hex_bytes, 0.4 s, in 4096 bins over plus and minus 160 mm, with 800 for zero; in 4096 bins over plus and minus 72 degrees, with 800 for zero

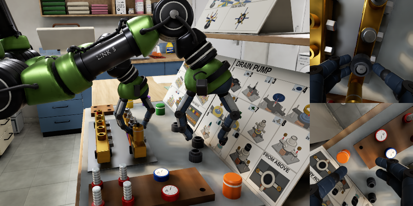R 101 214 474, 0 100 0, -97 0 24, 50, tips 0 -34 145, 12 33 147, -12 33 146. L -67 284 690, -1 100 0, 93 1 37, 36, tips 0 28 145, 12 -26 147, -12 -24 146. Base. Camera 377, -1 30 95, 100 2 0

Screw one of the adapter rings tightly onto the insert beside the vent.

8037FC8028008008009A180080080080080080080080080080C7FE7FF7FE8014C8C668007D981080084680080082F802800800800
